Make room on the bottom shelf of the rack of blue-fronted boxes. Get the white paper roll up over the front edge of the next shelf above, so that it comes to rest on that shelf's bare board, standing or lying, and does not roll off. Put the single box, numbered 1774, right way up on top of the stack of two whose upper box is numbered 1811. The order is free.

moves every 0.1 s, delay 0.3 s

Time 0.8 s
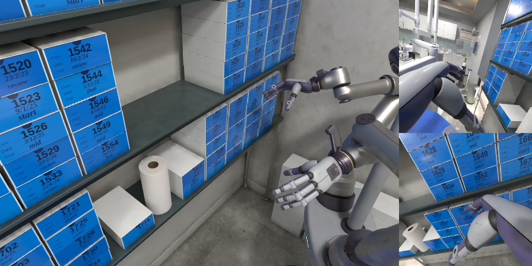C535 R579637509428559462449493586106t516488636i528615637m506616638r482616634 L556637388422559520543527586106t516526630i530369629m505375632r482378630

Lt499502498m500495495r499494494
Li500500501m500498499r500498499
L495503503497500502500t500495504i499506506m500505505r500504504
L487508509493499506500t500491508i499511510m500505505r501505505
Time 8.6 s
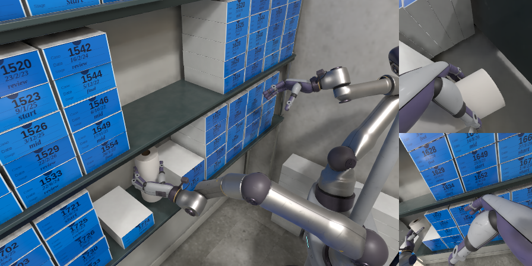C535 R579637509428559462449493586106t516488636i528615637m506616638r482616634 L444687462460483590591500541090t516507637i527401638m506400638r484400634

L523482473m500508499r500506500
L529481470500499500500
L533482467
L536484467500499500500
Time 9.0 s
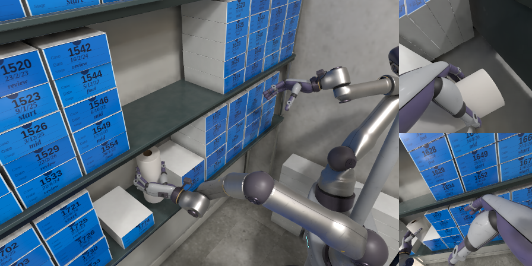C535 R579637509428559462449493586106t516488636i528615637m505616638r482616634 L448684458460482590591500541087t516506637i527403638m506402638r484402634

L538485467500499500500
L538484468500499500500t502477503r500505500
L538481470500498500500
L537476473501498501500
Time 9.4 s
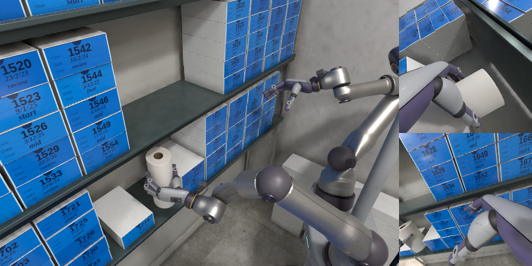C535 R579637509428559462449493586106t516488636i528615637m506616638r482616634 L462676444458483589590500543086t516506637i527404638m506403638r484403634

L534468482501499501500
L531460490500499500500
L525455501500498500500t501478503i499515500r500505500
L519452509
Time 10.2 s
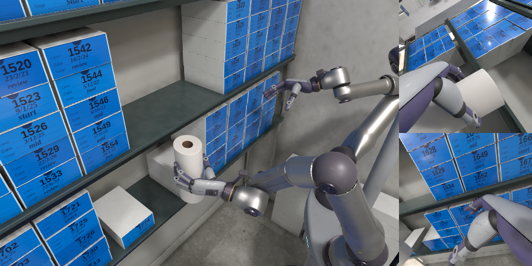C535 R579637509428559462449493586106t516488636i528615637m505616638r482616634 L490649430452483586588500548086t517506637i527404638m505403638r484404634

L513451516500498500500
L513451515
L513450515500499500500i500514500m500506500r499504500
L514450515500498500500
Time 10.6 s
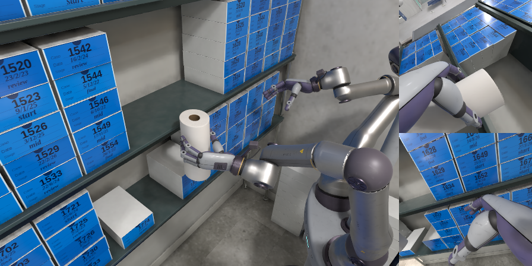C535 R579637509428559462449493586106t516488636i528615637m506616638r482616634 L496628437450483585586500551086t517506637i527404638m505403638r484404634

L514450515i500514500r499504500
L512452515500499501500i500514499r499504500
L508453519500499501500i500514499r499504500
L502458524500499500500i500514499r499504500
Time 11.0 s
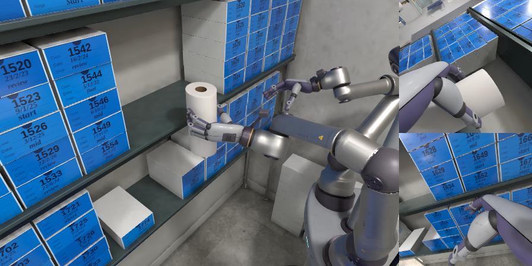C535 R579637509428559463449493586106t516488636i528615637m506616638r482616634 L502606443447483583585499553087t516507637i527404638m505403638r484404634

L490468529500499500500i500514499r499504500
L479481534500499501500i500514499r499504500
L470494534i500514499r499504500
L467501532i500514500r499504500
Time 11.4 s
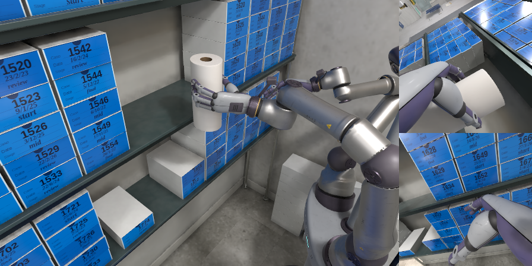C535 R579637509428559463449492586106t516488636i528615637m505616638r482616634 L505586452446483582583499555087t516507637i527404638m505403638r484404634

L465505531i500514500r499504500
L467506531i500514500r499504500
L468508529i500514499r499504500
L471509527i500514499r499504500
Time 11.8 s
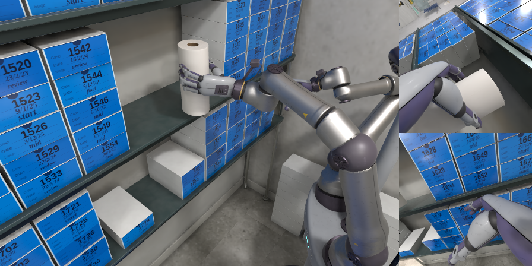C535 R579637509428559463449492586106t516488636i528615637m505616638r482616634 L493582467445483582583500556087t516507637i527404638m506403638r484404634

L479511518i500514499r499504500
L489512510i500514500r499504500
L496508503i500514500r498504500
L498505501i500514500r498504500
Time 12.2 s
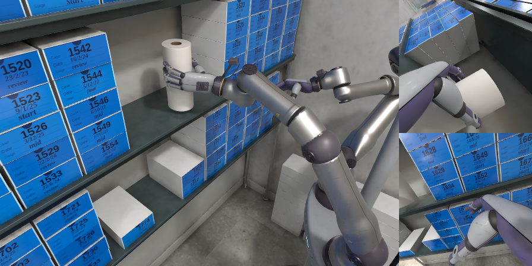C535 R579637509428559463449492586106t516488636i528615637m506616638r482616634 L479585480445483582583500556087t516507637i527404638m505403638r484404634

Li500514500r498504500
Li500514500r498504500
Li500514499r498504500
Li500514499r498504500
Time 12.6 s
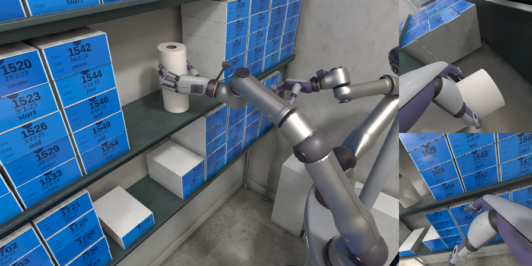C535 R579637509428559463449493586106t516488636i528615637m506616638r482616634 L476588482445482582583500556087t516507637i527404638m506403638r484404634

Li500514499r498504500
L500501500i501514500r498504500
L500502500i501514500r498504500
L500502500i501514500r498504500
L500502500i501514500r498504500
Li501514500r498504500
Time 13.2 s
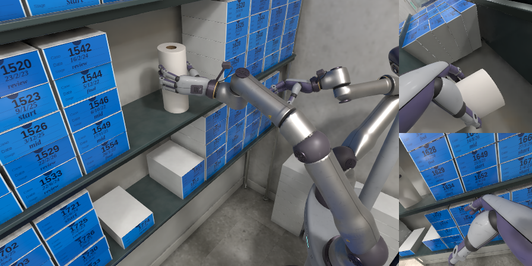C535 R579637509428559462449493586106t516488636i528615637m506616638r482616634 L476589482445482582583500556087t516507637i527404638m505403638r484404634

Li501514499r498504500
Li501514499r498504500
Li501514499r498504500
Lt500484503i501510500m500504500r498503500
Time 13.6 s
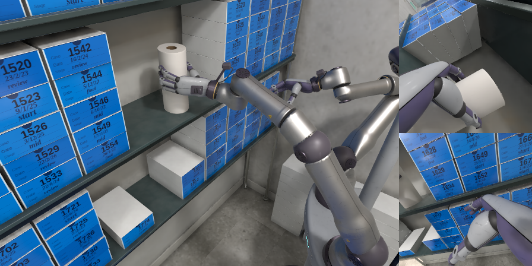C535 R579637509428559462449493586106t516488636i528615637m505616638r482616634 L476589482445482582583500556087t517507637i527404638m506403638r484404634

L500502500t500495501i500503500m500501500r499501500
Lt500501500i500499500m500499500r500499500
L500502500i500499500m500499500r500499500
L500502499t499500500i500498500m500498500r500498500
Lt499500500i500498500m500498500r500498500
L500501499t499503498i501493500m500493499r499493500
Lt499510494i502482498m500481498r498480499
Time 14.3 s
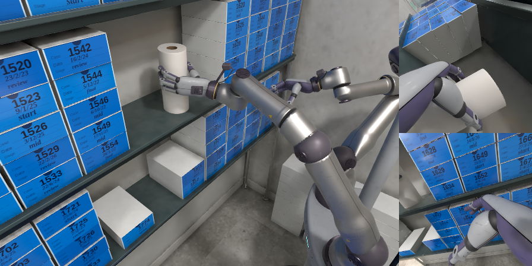C535 R579637509428559462449493586106t516488636i528615637m505616638r482616634 L476589482445482582583500556092t517511636i527402638m505401638r484402634

Lt499519489i502479495m500479496r498479496
Lt498518490i502481492m500481493r498481493
Lt497516488i502486491m500485490r499486491
Lt501509492i501489492r499492494
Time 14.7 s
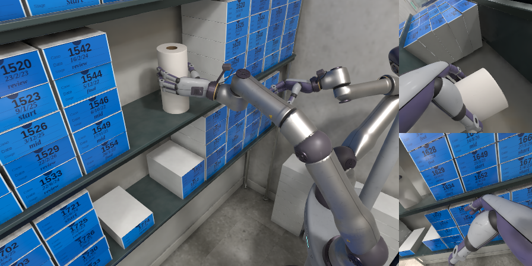C535 R579637509428559462449493586106t516488636i528615637m506616638r482616634 L476590482445482582583500556106t517514634i528392638m506392638r483392634

Lt502504495i501493494m500493494r499492494
L502500498t504500499
L509500488t501496503
L518499475t500496505m500499500
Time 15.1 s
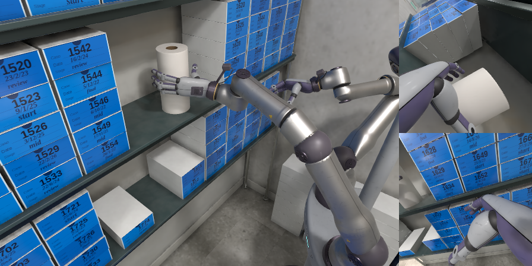C535 R579637509428559462449493586106t516488636i528615637m505616638r482616634 L476590482445482582583500556106t513535622i530370628m505369628r481370625

L525499465t500498503
L530499459t500499501
L531499457
L529502458498500500500
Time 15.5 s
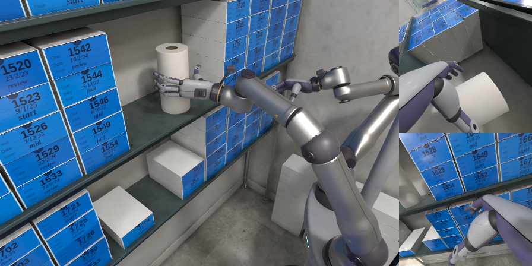C535 R579637509428559462449493586106t516488636i528615637m506616638r482616634 L480590476445482582583500556106t517533623i531367624m506366625r480365621

L517514466492499501500
L504526473485499503500
L497533477482499505500
L497533478482499505500
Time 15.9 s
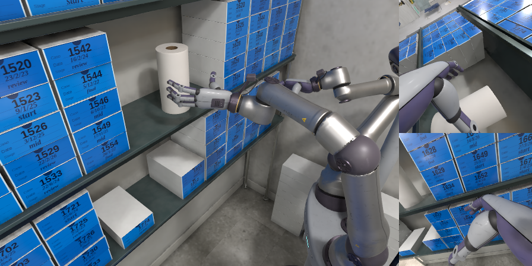C535 R579637509428559462449493586106t516488636i528615637m505616638r482616634 L494590458445482582583501556106t517533624i531367624m506365625r480365621

L496534479482500504500
L495534478482500504500
L494536480482500504500
L494536480482500504500
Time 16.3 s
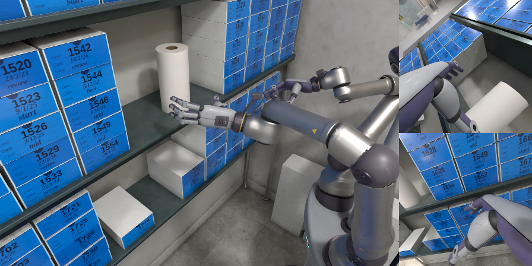C535 R579637509428559462449493586106t516488636i528615637m505616638r482616634 L494604447445499583581520555106t517532624i531367624m506365625r480365621

L492537480482501503500
L490538480482501503500
L489539482482502502500
L488541482482502502500
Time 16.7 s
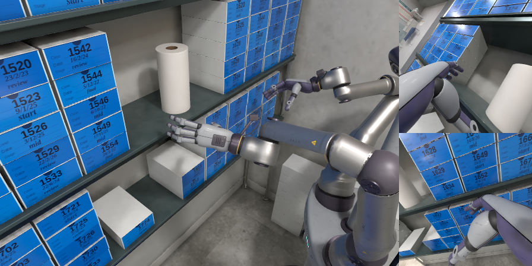C535 R579637509428559462449493586106t516488636i528615637m506616638r482616634 L492620438444518581580539546106t517532624i531367624m506365625r480365621

L486541482482503502500
L484542483483503501500
L482543484483503501500
L481545485483504501500
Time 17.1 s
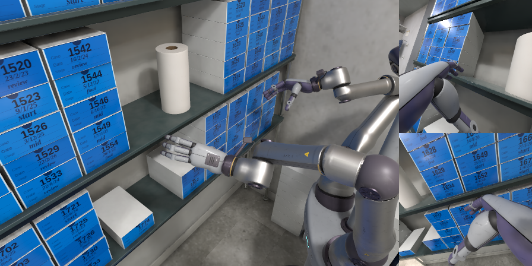C535 R579637509428559462449493586106t516488636i528615637m505616638r482616634 L488638429446538575579553530106t517532624i531367624m506365625r480365621

L479545486483505501500
L477546487484506501500
L476545489485506501500
L476544490486506501500
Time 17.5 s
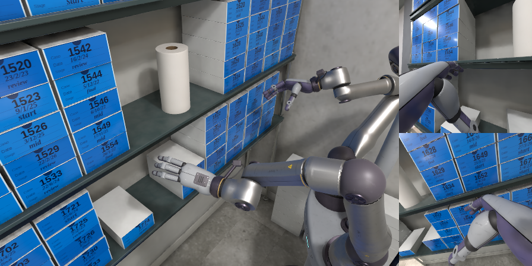C535 R579637509428559462449493586106t516488636i528615637m505616638r482616634 L480658422450556566580560510106t517532624i531367624m506365625r480365621

L474545491486507501500
L472545492487507502500
L472544494488507503500
L471544495489508503500
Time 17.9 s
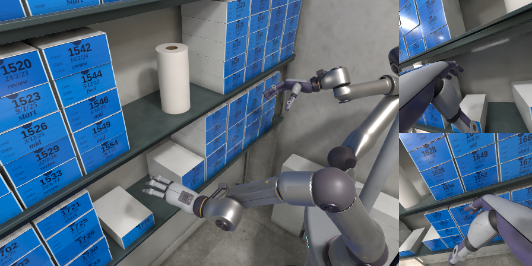C535 R579637509428559463449493586106t516488636i528615637m505616638r482616634 L470678416455570556579561488106t517532624i531367624m505365625r480365621

L470543497489508504500
L470541498489508505500
L474536499491507505500
L477530499493505505500
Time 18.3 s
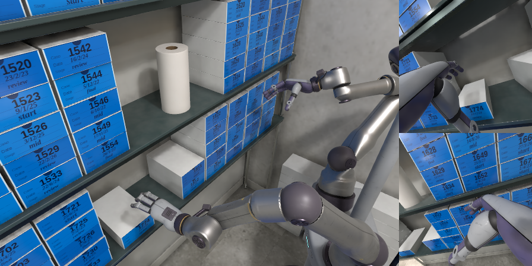C535 R579637509428559463449493586106t516488636i528615637m506616638r482616634 L458698413459578547574559467106t517532624i531367624m505365625r480365621

L482521500495504505500
L487516500496503503500
L493509500498501502500
L497503501499500501500
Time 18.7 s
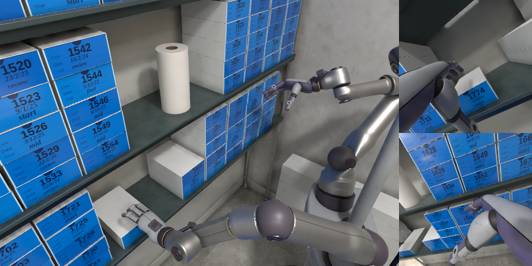C535 R579637509428559463449493586106t516488636i528615637m505616638r482616634 L446714412458582540565557451106t517532624i531367624m506365625r480365621

hold
hold
hold
L489502509
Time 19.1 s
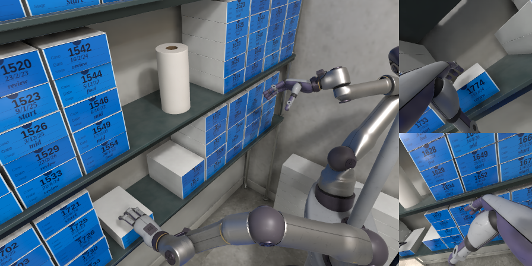C535 R579637509428559463449493586106t516488636i528615637m506616638r482616634 L442719412457582538562557447106t517532624i531367624m505365625r480365621

L480506517
L482513516
L488518510
L493520505
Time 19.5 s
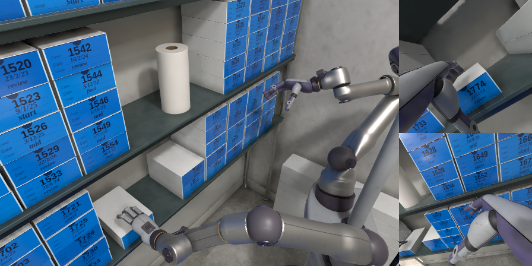C535 R579637509428559463449493586106t516488636i528615637m505616638r482616634 L439720415457582538562557446106t517532624i531367624m505365625r480365621

L498516501
L500511500
L500509500
Li500503502
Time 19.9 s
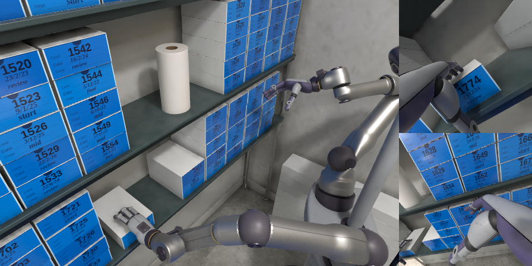C535 R579637509428559463449493586106t516488636i528615637m506616638r482616634 L434726419457582538562558447106t517532624i531366624m505364625r480365621

Li500504503m500504502
Lm500505502
Li499505504r500501500
L502507499i499506504m500506503
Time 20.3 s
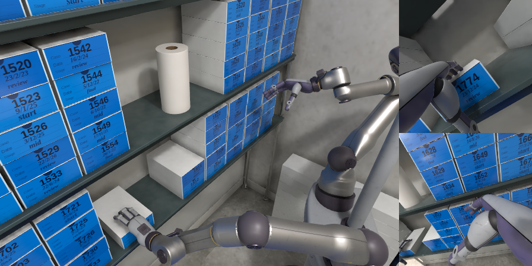C535 R579637509428559462449493586106t516488636i528615637m506616638r482616634 L434727419455581539561559447106t517533623i531363623m506362624r480365621

L509507493
L517507486i499507503m500507503
L521507481i499508504
L522508481i499509504m500509503
L522508481
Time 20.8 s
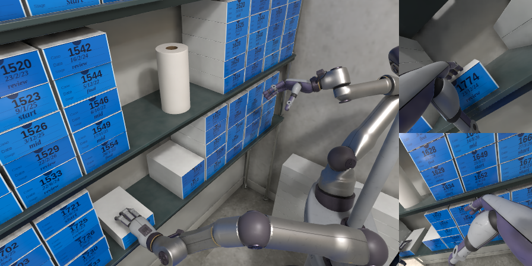C535 R579637509428559462449493586106t516488636i528615637m505616638r482616634 L436727417455580539561559447106t517533624i531363623m506362624r480365621

L520507483i499510505m500509504
L512498490i499510505m500510504
L506490496i499511505
L502491499
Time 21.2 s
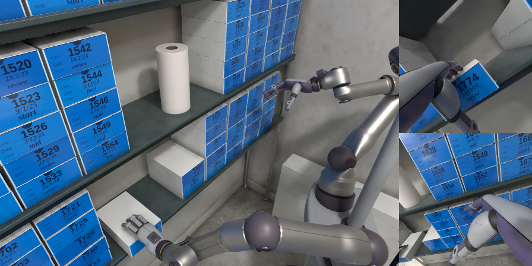C535 R579637509428559462449493586106t516488636i528615637m505616638r482616634 L445727409455580538561560448106t517533624i531364623m505363624r480365621

hold
L500499500i500501500m500496498
L500499500i500498500m500494498
Li500497499m500494498
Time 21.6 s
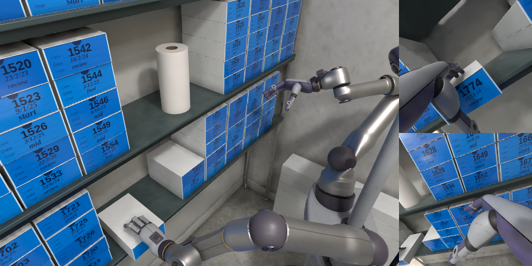C535 R579637509428559462449493586106t516488636i528615637m506616638r482616634 L447724408456582538562558447106t517532624i530373628m505372628r480365621

Li500495498
L500499500500500501500t500498501i500499500m500502502r500502502
L501494499502500503500t500492505i499506505m500509506r501507506
L501490499505500505500t500488508i499510508m500512509r501511508
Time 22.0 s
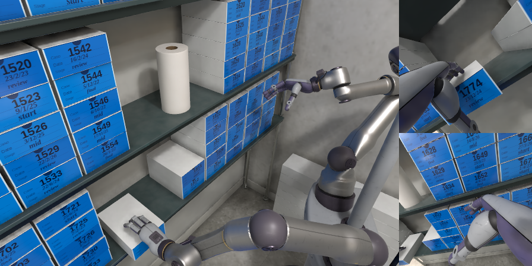C535 R579637509428559463449493586106t516488636i528615637m506616638r482616634 L447724408457582537562557447106t517532624i530371627m505366626r480365621

L502493498508501509500i499510507m500512508r501512508
L502500497510501512500i499510506m500510506r501512507
L502504497512500512500t500497501i499506503m500506503r500504503
L502504498512500512500t500498501i500504502m500503502r500504502
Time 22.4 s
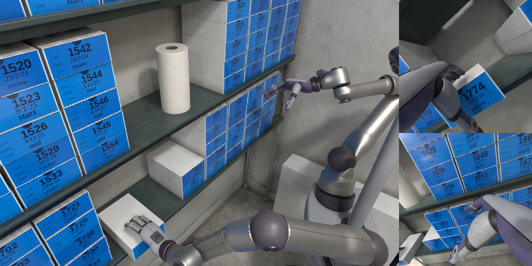C535 R579637509428559462449493586106t516488636i528615637m506616638r482616634 L447721408452577541559564450106t517523630i529377633m505376633r481374628

L502504497512501513500t500494503
L502504498512501513500
L502505497512500513500t500497501i500501500m500501500
L502504498511500513500t500495501i500504501m500502500
